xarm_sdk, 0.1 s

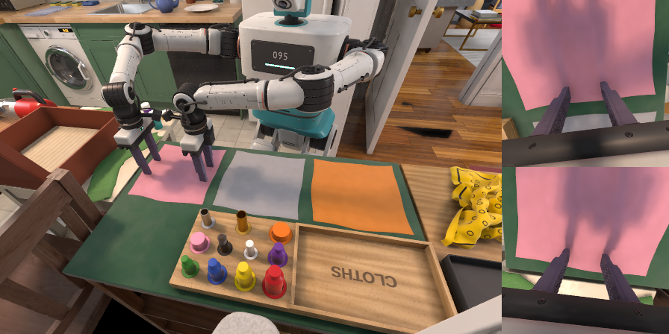R 503 -315 17, 0 0 -100, 96 28 0, 57. L 449 -123 18, 0 0 -100, -96 -28 0, 56. Base. Camera 842 275 553, -62 -36 -70, -46 89 -5
right.set_servo_cartesian([503.3, -314.7, 16.9, -179.9, 0.2, 106.4])
right.set_gripper_position(378)
left.set_servo_cartesian([448.8, -122.9, 17.8, -179.9, -0.1, -74.0])
left.set_gripper_position(370)
base.move(0.0, 0.0, 0.0)

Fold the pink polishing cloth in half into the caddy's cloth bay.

right.set_servo_cartesian([503.3, -314.1, 14.2, -179.9, 0.2, 106.4])
left.set_servo_cartesian([448.8, -122.9, 15.3, -179.9, -0.1, -74.0])
